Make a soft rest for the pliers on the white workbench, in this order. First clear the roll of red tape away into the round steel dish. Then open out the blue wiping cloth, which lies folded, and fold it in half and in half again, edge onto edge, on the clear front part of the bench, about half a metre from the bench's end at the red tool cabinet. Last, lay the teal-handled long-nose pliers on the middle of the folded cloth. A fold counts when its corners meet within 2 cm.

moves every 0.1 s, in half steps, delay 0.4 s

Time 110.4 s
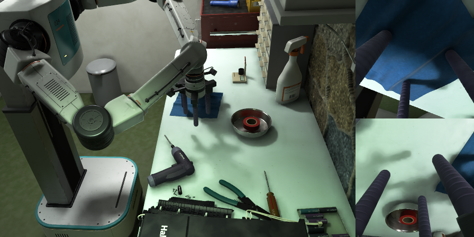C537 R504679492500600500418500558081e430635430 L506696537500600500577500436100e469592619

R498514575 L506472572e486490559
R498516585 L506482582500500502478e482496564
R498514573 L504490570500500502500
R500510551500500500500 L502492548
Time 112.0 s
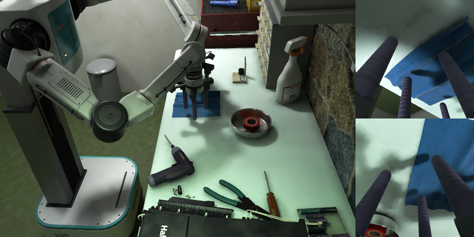C537 R504693516500600500419500559078e436644446 L509693560499600500581501441078e464590638

R499502506500498500490 L499504492500500500490
R501502506500500500490 L497504494502500500490
R501502508500500500490 L497504492502500500490
R499502508500500500490 L497504492500500500490
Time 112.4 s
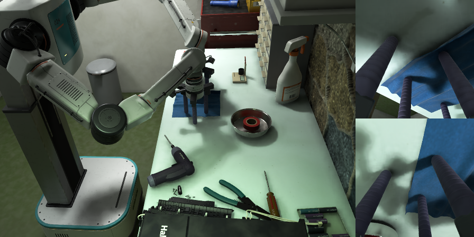C537 R504696516500600500420500560066e435645447 L509696560500600499581500441068e464591638

R499502506500500500490 L497504492
R499502506498500500490 L495504493
R499502506498500500490 L495504493502500500490
R499502506500500500490 L497504492502500500490
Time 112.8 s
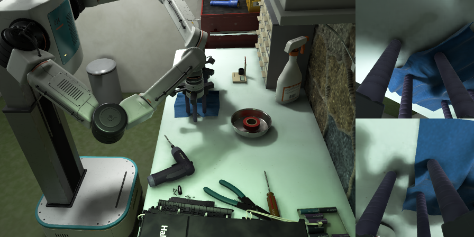C537 R504696518500600500419500559056e436645448 L509696558500600499581500441065e465591636

R499502504500500500490 L497504494502500500490
R498502502500500500490 L497504496500500500490
R498502502500500500490 L498504498500500500490
R498500502500500498490 L498502500500500500490
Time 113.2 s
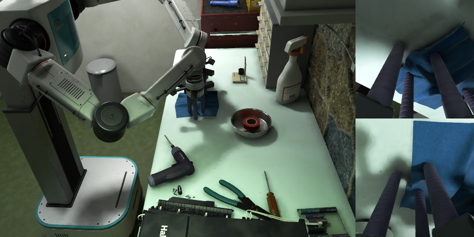C537 R505696519500600500419500559041e436645449 L508696557500600499581500441047e465591635

R500488500499500494490 L498490500501500496490
R502474500498500490492 L500476500500500490490
R502464500498500488492 L502464500500500488490e494484513
R500466500498500490495 L500466500498500490492
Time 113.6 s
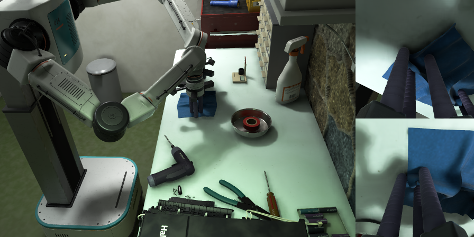C537 R505696520500600500420500559021e436646450 L508696556500600499581500441027e465591635

R500480500499500494495 L500480500499500494494
R500492500500500498495 L500492500500500498495
L500498500500500500495
L498498500500500500495
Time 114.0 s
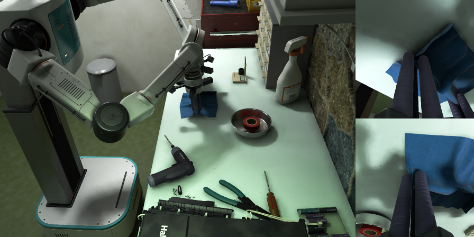C537 R505691520507600499420506559009e436644447 L509691556507600499580494441009e464587638

hold
R496498501 L498498500
hold
hold
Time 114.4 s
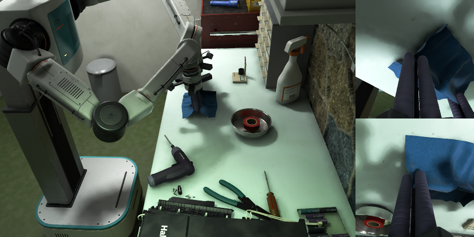C537 R506690520509600499420508559009e436643447 L509690556508600499580493441009e464587638

hold
hold
R498510500497500507500 L496510501505500505500
R496520501496500511500 L494520501508500509500
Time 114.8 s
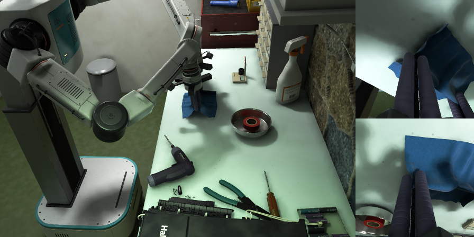C537 R506690520509600499420508559009e436643447 L509690556508600499580493441009e464587638

R496522501496500511500 L496524499508500511500
R498520498497500509500 L496520501506500509500
R498518500499500506500 L496516501
R496514501498500502510 L496514503500500500510
R498506498500500500509 L499508504500500500509
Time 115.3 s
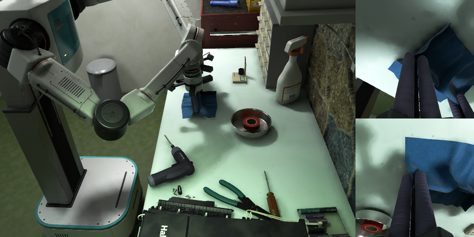C537 R505693520503600497420504559009e438643450 L509693556504600502581499441009e465588633

R497502494500500500520 L497504505500500500518
R499502492 L499506506
R499502492500500500524 L499504508500500500521
R499502492 L499504508
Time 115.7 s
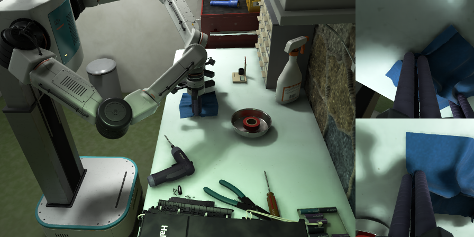C537 R505696520499600496419502559017e438643451 L509696556500600504580502441018e466590632

R497502492500500500510 L499504508500500502511
R497502492 L499504508
R497502494500500500506 L499504508502498500506e500512502
R497502494
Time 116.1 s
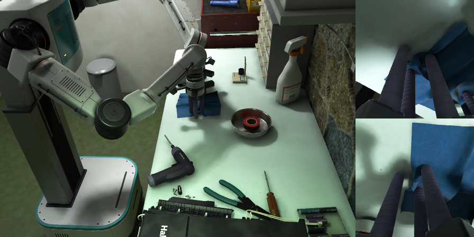C537 R505696518500600496419502559042e438643450 L509696557501600504580501440042e466590633

R497502496 L497504505
hold
R498500498 L497502505
R498490498 L496492503
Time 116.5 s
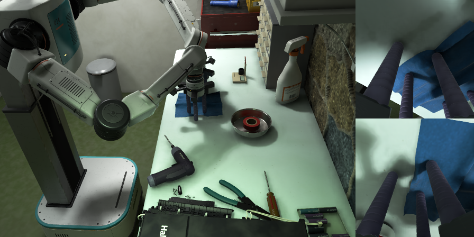C537 R505696517500600496419502559058e437643449 L509696559501600504581501441058e465590634

R500478498498500500490 L498480502500500502490
R504470501498500500489 L504472497500500500490
R511470504500500500472 L509470494500500500472
R515476508 L514474489
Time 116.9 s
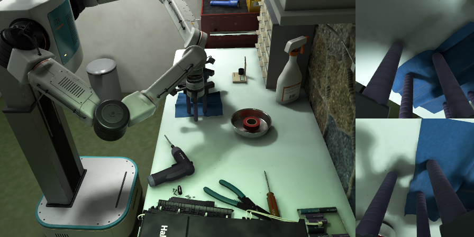C537 R505696517500600496419502559058e437643449 L509696559501600504581502441058e465590635

R517482507 L516482489
R511488504 L509490492
L502496498
hold
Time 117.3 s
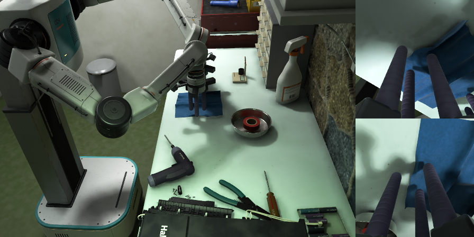C537 R507691517499600496419502559030e440639450 L511690558500600504581502441030e465587634

hold
hold
hold
R500500498
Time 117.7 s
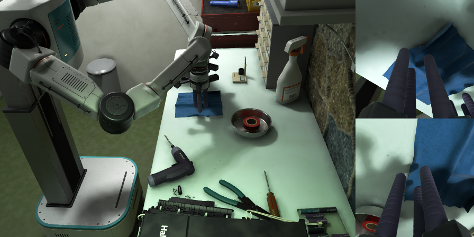C537 R509689518499600496419502559030e441638451 L513689557500600504581502441030e466587632

hold
hold
hold
R489500496502498498525e491514495 L489500506498500500523
R480502491506498499540 L478502512496498501540
